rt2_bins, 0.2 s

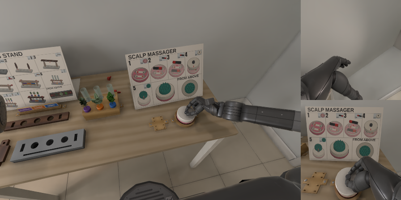R 424 -293 70, 13 56 -82, 97 -23 0, 7, tips 16 30 125, 16 60 126, 6 45 64, -10 42 57, -21 42 52. L 525 34 679, -22 -97 6, -98 22 -5, 96, tips 15 12 123, 21 -106 124, 4 -106 125, -13 -107 122, -28 -104 102. Base. Head -12 51. Camera 70 -18 661, 61 -14 -78, -22 -98 0

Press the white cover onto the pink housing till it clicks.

0 128 128 128 128 128 128 255 128 127 128 128 129 129 128 128 127 128 128 128 128 128 127 128 128 128 128 128 128 0 128 128 128 128 128 128 128 128 128 128 128 128 128 128 128 128 128 128 128 128
